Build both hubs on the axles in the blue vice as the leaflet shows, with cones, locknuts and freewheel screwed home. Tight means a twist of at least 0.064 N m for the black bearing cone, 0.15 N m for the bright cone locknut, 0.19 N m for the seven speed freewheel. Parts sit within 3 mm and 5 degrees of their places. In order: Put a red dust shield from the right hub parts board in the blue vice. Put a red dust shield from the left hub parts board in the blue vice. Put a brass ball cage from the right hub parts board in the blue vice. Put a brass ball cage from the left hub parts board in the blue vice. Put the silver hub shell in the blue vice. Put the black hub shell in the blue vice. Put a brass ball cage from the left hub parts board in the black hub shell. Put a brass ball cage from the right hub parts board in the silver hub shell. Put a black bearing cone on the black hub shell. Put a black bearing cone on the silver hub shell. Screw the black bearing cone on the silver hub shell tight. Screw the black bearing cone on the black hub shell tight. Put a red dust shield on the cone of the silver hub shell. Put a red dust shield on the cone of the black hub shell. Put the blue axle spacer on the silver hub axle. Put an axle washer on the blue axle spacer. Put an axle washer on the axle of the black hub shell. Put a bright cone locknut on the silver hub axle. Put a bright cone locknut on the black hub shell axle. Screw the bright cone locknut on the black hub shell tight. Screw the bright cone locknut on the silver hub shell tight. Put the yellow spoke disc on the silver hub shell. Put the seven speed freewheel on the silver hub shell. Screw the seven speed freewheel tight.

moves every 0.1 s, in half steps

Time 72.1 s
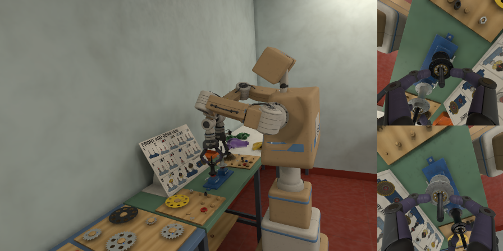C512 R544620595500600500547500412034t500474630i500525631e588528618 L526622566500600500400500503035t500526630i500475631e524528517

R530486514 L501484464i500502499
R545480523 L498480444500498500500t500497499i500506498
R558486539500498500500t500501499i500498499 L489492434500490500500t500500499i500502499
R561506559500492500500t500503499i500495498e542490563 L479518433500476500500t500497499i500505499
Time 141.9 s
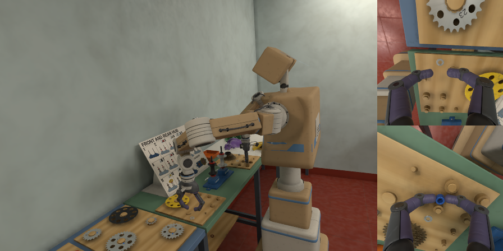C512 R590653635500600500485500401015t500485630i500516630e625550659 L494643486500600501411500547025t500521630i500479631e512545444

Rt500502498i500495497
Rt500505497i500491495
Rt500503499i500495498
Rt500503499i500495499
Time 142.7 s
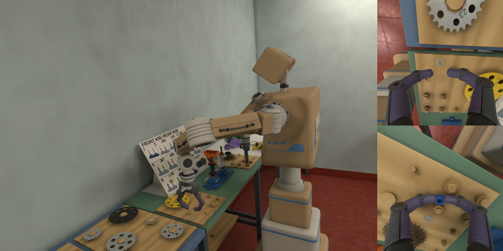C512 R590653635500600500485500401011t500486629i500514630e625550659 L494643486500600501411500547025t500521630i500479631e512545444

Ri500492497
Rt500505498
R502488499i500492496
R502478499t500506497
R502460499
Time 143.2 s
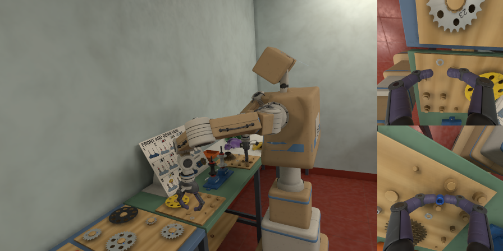C512 R590651635500600500485500401011t500486630i500513630e626549659 L494643486500600501411500547025t500521630i500479631e512545444

R497444495i500491496
R480432480500494500500e479452489
R461428461500488500500i500490495
R446426449500482500500
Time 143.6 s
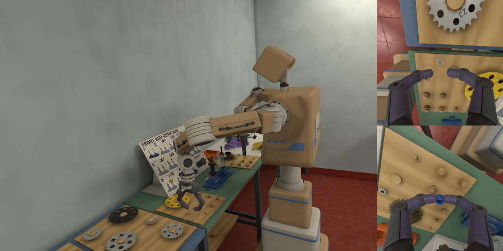C512 R584637630499600500490500401011t500486630i500513630e623540657 L494643486500600501411500547025t500521630i500479631e512544444

R441428445499480498500
R437424441499480498500 L503496501
R438426440500480500500
R438426440500480500500
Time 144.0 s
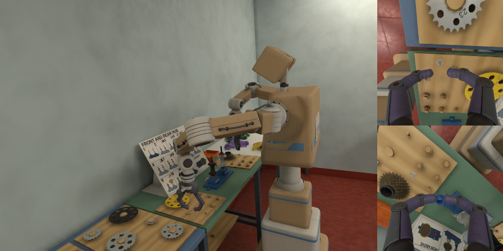C512 R573624619500600500503500400011t500486630i500513630e611531649 L494643486500600501411500547025t500521630i500479631e512544444

R439428441500480500500
R437426441500480500500e453444430
R438426442500480500500e460436421
R440426443500480500500e464446421
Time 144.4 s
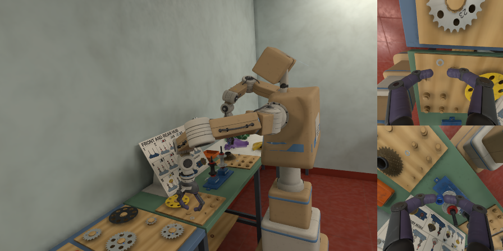C512 R558607605500600501519501402011t500486630i500513630e601519635 L494643486500600501411500546025t500521630i500479631e512545444

R440428443498480501500e466458420
R445444450498482501500
R449460457498486501500
R463488471500492500500
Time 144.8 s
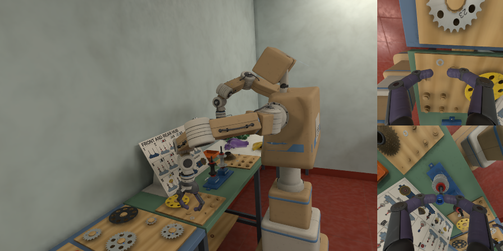C512 R546597595500600500530500405011t500486630i500513630e595513620 L494643486500600501411500547025t500521630i500479631e512545444

R476510484
R491516496
R498508501499500503500
R501502502
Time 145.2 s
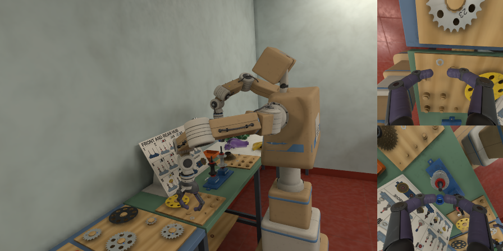C512 R543600594500600500530500405011t500486630i500513630e592515616 L494643486500600501411500547025t500521630i500479631e512545444

hold
hold
hold
hold
R507508500
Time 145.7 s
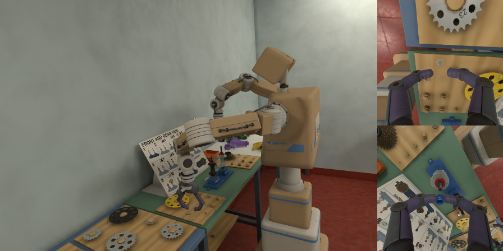C512 R543600594500600500530500405011t500486630i500513630e592515616 L494643486500600501411500547025t500521630i500479631e512545444

R509518499
R510526501502500499500
R508526502
R507522500
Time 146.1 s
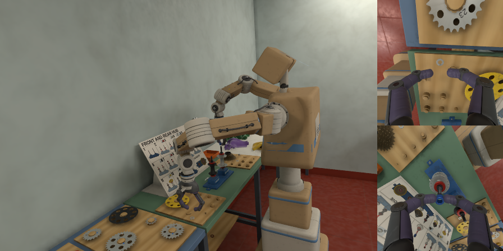C512 R544605594501600501530501405011t500486630i500513630e591518617 L494643486500600501411500547025t500521630i500479631e512545444

R504516500
R503510501
R503504501
R504502500
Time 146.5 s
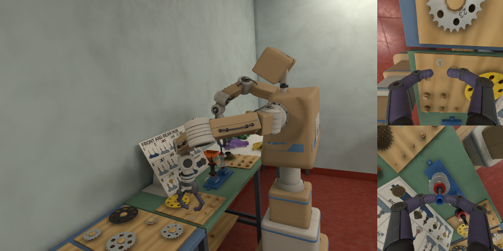C512 R544608594500600501530501405011t500486630i500513630e591520617 L494643486500600501411500547025t500521630i500479631e512545444

hold
hold
hold
R504506500
R504518500
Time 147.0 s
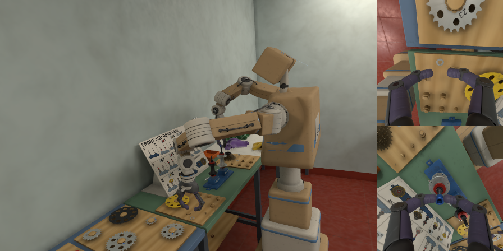C512 R544609594500600501530501405011t500486630i500513630e591520617 L494643486500600501411500547025t500521630i500479631e512545444

R504528500
R503530501
R503526501
R504518500
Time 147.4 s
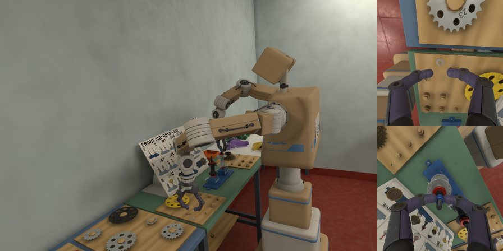C512 R544615594501600501531501405011t500486630i500513630e589524618 L494643486500600501411500547025t500521630i500479631e512545444

R504510500
hold
R503500501
hold
hold
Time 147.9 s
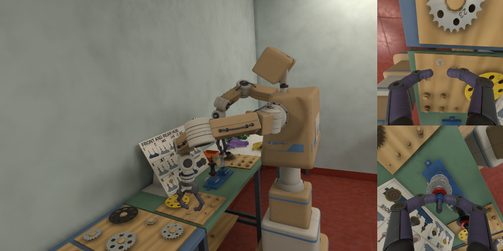C512 R544616594500600501531501405011t500486630i500513630e589525618 L494643486500600501411500547025t500521630i500479631e512545444

hold
Rt500504498i500495498
Rt500499500i500499500
Rt500498500i500502500
Rt500496500i500504500
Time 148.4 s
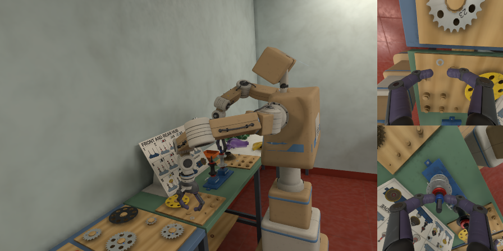C512 R544616594500600501531501405014t500484630i500514631e589525618 L494643486500600501411500547025t500521630i500479631e512545444

Rt500494500i500507499
Ri500506500
Rt500498500
Ri500501500
R511496502
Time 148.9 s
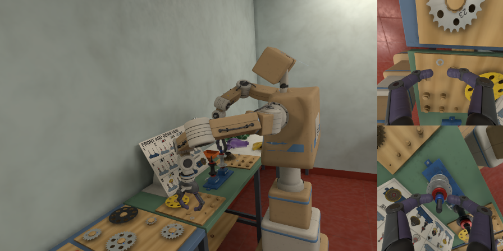C512 R544616594500600501531501405025t500479630i500520630e589525618 L494643486500600501411500547025t500521630i500479631e512545444

R520490506
R536484513
R555480524500502500500
R563496543500510500500
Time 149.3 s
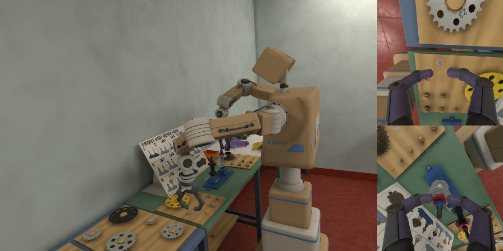C512 R551614597500600501530501405025t500479630i500520630e593523624 L494643486500600501411500547025t500521630i500479631e512545444

R557522568500520500500e538506564
R551544584499528498500
R546550592499532498500
R545552590500532500500
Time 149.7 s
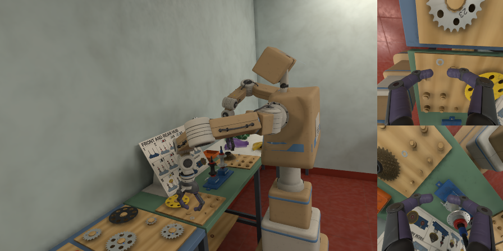C512 R561621613500600500513500401025t500479630i500520630e601526638 L494643486500600501411500547025t500521630i500479631e512545444

R547552589500532500500
R547550589500532500500
R546552592500532500500
R542548585501530502500
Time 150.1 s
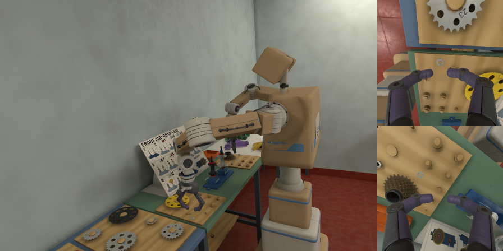C512 R570632631501600500490500401025t500479630i500520630e612534650 L494643486500600501411500547025t500521630i500479631e512545444

R539544577501528502500e541528531
R532538558501520502500e530522521
R519530533501512502500e514520510
R510522515e502516503
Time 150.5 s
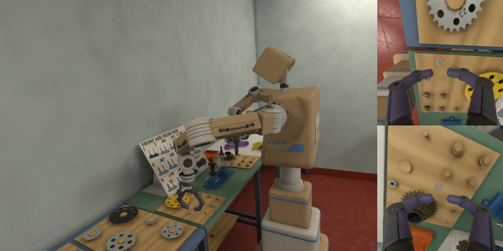C512 R576641643500600500475500403025t500479630i500520630e619539655 L494643486500600501411500547025t500521630i500479631e512545444

R503512505500502500500
hold
R502500499
hold
hold
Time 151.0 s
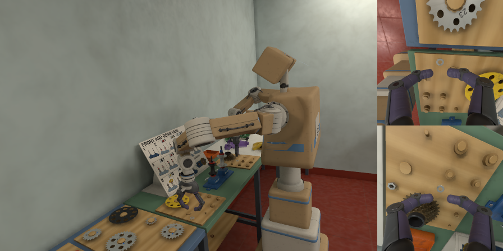C512 R576643644500600500474500403025t500479630i500520630e619541655 L494643486500600501411500547025t500521630i500479631e512545444

R502506499 L502504499
R502514499 L502514499
R502526499 L502526499
R502532499 L500532500
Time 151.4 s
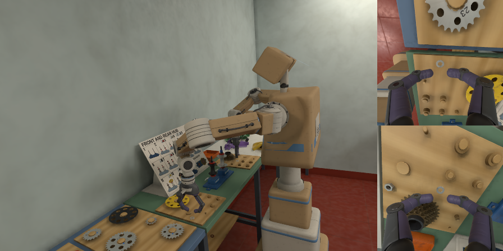C512 R576646644500600500474500403025t500479630i500520630e618543655 L494646486500600501411500547025t500521630i500479631e512546444

R502530499e496534498 L502528499
R502524499e494532499 L503522498
R503518501e494526499 L504518500
R503514498e493516497 L503514501
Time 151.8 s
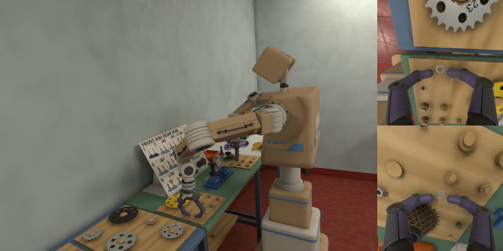C512 R576652644500600500474500403025t500479630i500520630e617548655 L494652486500600501412500547025t500521630i500479631e511549446

R502508499 L500506500
L502500499
R503500501
hold
Rt500505501i500496501 Lt500495500i500505500
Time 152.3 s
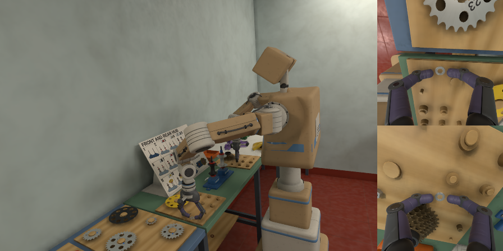C512 R576653644500600500474500403024t500479630i500520630e617549655 L494653486500600501411500547024t500521630i500480630e511550446

hold
R501498502t500504500i500495500
Rt500503500i500495500 Lt500497500i500505500
R503500501i500495500
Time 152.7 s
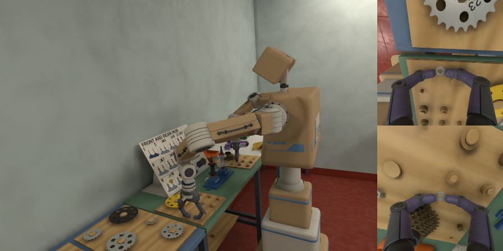C512 R575653644500600500474500403014t500484630i500515630e617549655 L494653486500600501411500547014t500516630i500485630e511550446

Rt500498500i500499500 Lt500497500i500504500
Rt500500499i500497498 Lt500501499i500502499
Rt500502498i500494497 Lt500499498i500505497
Rt500504498i500493497 Lt500496497i500508496
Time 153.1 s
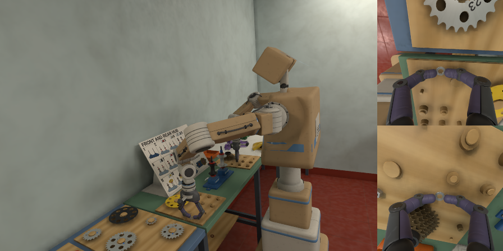C512 R575653644500600500474500403014t500484629i500514630e617549655 L494653486500600501411500547013t500516630i500487630e511550446

hold
Rt500505498i500492497 Lt500495498
Lt500494498
hold
Li500508496
L503498501
R503498501 L503496501
R503490501 L503490501
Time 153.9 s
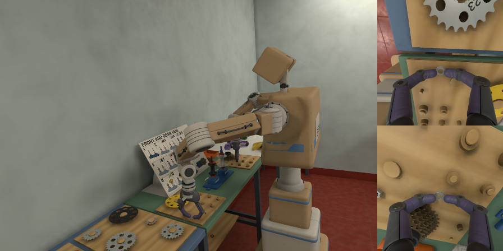C512 R576653644500600500474500403014t500484630i500514631e617549655 L494653486500600501411500547012t500515630i500486630e511550446

R503478501 L503478501
R502460499 L503462501
R498446494500498500500 L504448507
R488432474500492500500 L514440529
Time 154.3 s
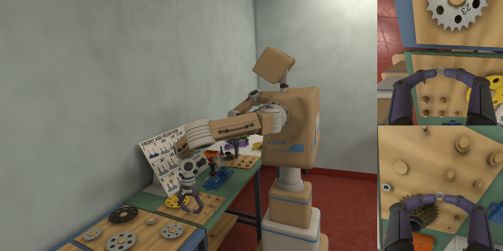C512 R575645643500600500475500403014t500484630i500514631e618545656 L494645487500600501411499546012t500515630i500486630e512547444

R475424452500484500500 L524438556
R465422437500478500500 L532440577
R461424430499476498500 L536444586
R460426429499476498500e451450455 L539446589e484466579
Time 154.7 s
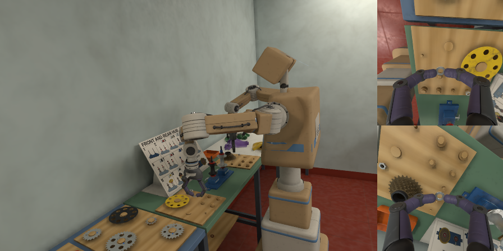C512 R567629631500600500490500401014t500484630i500514631e613536651 L500634503499600501411499546012t500515630i500486630e509542453

R460424429500476500500 L539446589e488462583
R460422426500476500500 L540444590e496452590
R460424426500476500500 L539444589e502454589
R459424427499476498500 L539444591e508454587
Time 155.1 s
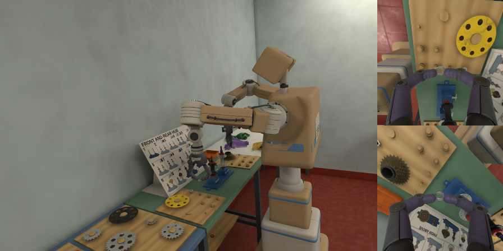C512 R559614616500600501507501400014t500484630i500514631e604525641 L508623522499600500411499546012t500515630i500486630e508532470

R460424429499476498500e464444428 L538446590e516454589
R461426427500476500500e471444424 L538448587e523456585
R461428430500476500500e473452423 L538446587
R462442436498478501500 L539446589
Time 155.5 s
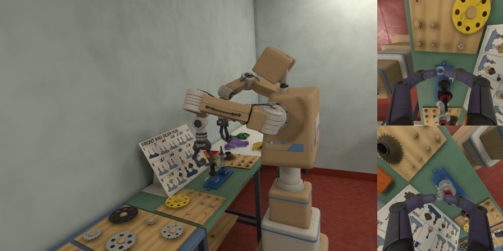C512 R551601603500600501522501402014t500484630i500514631e598514626 L514614538500600500411500546012t500515630i500486630e512523488

R463460445498482501500 L538446590e542462582
R472488463500488500500 L538446590e550462580
R482508483 L537448585e552470576
R491514494 L536462579
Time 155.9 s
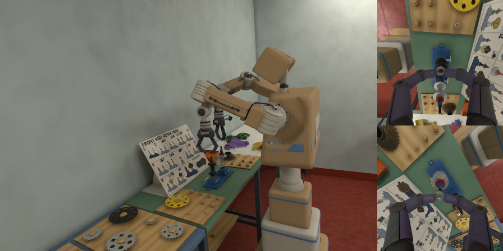C512 R544598594501600500531500405014t500484630i500514631e593513615 L522602558500600500411500546012t500515630i500486630e521516504

R496508498 L531480568
L522500545
R502500499 L516514525
L508514509
